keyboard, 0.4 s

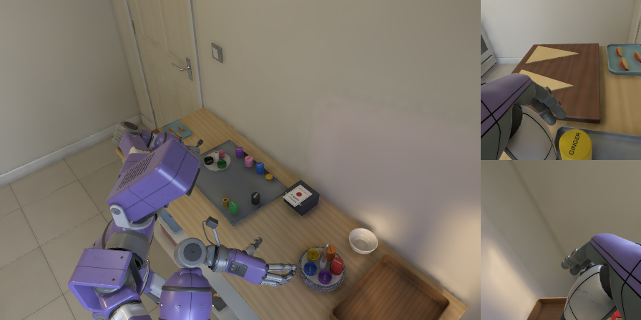R 71 808 488, 66 49 57, 67 -4 -74, 96, tips 15 -12 123, 21 106 124, 4 106 125, -13 107 122. L -294 1248 1288, 17 90 40, 92 0 -39, 66, tips 15 -5 125, 24 -86 125, 6 -86 125, -10 -40 66. Base. Camera 1324, -1 69 72, 100 2 0

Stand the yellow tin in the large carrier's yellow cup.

L> d5 f23 w10 x11 thumb 0 -3 0 index 0 7 0 middle 0 7 0
